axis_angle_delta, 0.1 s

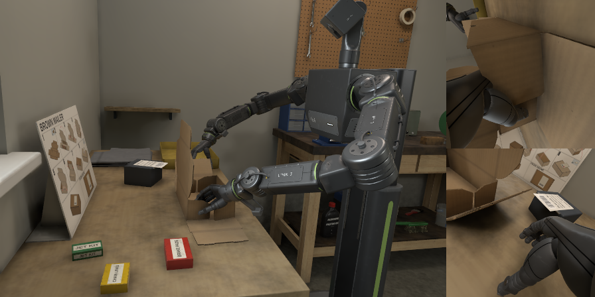R 492 -271 852, -7 32 -94, 95 30 3, 75, tips 12 -5 105, 17 83 105, 3 83 105, -11 83 102, -23 83 88. L 554 124 826, 79 1 -61, 2 100 5, 0, tips 9 -34 103, 19 -46 105, 4 -44 106, -11 -44 102, -25 -42 92. Base. Camera 716 1017 1221, -23 -95 -21, -97 22 5

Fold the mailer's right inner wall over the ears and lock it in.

right position: 0.1 0.1 0.0; rotation: -0.16 0.97 -0.17 0.3; thumb: 0.0 0.1 0.0; ring: 0.0 0.0 0.0; little: 0.0 0.1 0.0
left position: 0.0 0.4 -1.2; rotation: 0.22 -0.94 0.25 0.9; thumb: 0.6 -1.6 -0.6; index: -0.2 1.0 -0.5; middle: 0.0 0.6 -0.3; ring: 0.0 0.2 -0.1; little: 0.2 0.1 0.0
base: 0.0 0.0 0.0
